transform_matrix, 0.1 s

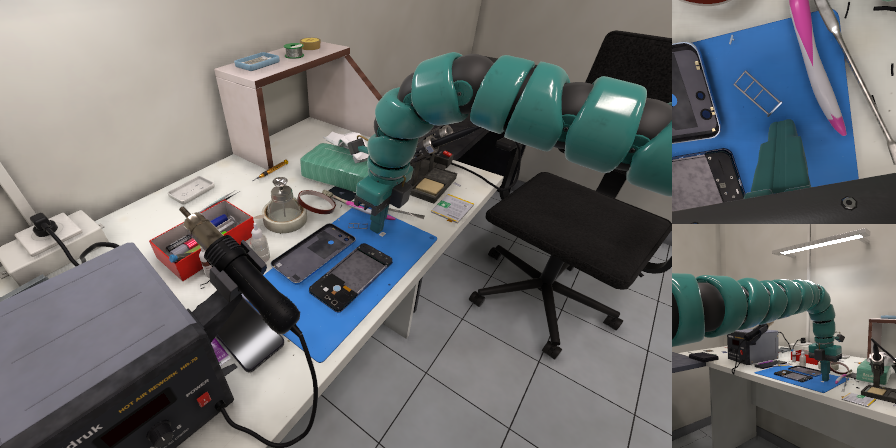R 614 335 16, 7 7 -99, 71 -71 0, 0. Camera 75 454 472, 77 -6 -64, -9 -100 -2
matrix: 0.704 0.707 0.073 0.614 0.703 -0.707 0.071 0.335 0.102 0.001 -0.995 0.016; gripper: 0.000

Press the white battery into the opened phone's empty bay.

matrix: 0.706 0.704 0.076 0.614 0.700 -0.711 0.072 0.335 0.105 0.002 -0.994 0.012
